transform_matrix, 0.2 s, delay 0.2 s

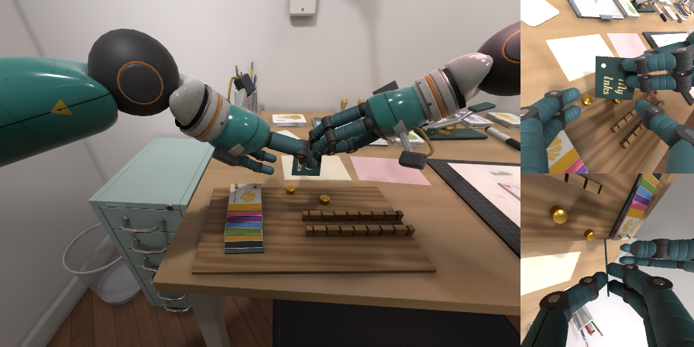R 521 -108 109, 32 72 -61, -46 68 57, 0, tips 0 -8 146, 12 7 147, -12 7 146. L 499 -50 95, 37 -67 -64, -59 -70 40, 65, tips 0 42 146, 12 -40 147, -12 -40 147. Base. Head -1 35. Camera 195 -1 286, 82 -1 -57, -2 -100 0
right matrix: -0.829 -0.459 0.320 0.521 -0.099 0.684 0.722 -0.108 -0.550 0.567 -0.613 0.109; gripper: 0.000; thumb: 0.000 -0.008 0.146; index: 0.012 0.007 0.147; middle: -0.012 0.007 0.146
left matrix: 0.719 -0.587 0.372 0.499 -0.228 -0.705 -0.672 -0.050 0.656 0.398 -0.641 0.095; gripper: 0.065; thumb: 0.000 0.042 0.146; index: 0.012 -0.040 0.147; middle: -0.012 -0.040 0.147
base: 0.000 0.000 0.000
head: -0.017 0.609

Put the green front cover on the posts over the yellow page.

right matrix: -0.850 -0.401 0.341 0.524 -0.030 0.683 0.730 -0.106 -0.525 0.610 -0.593 0.110; thumb: 0.000 -0.003 0.143; index: 0.012 0.003 0.145; middle: -0.012 0.004 0.145
left matrix: 0.676 -0.631 0.379 0.500 -0.210 -0.659 -0.723 -0.055 0.706 0.409 -0.578 0.098; index: 0.012 -0.041 0.147
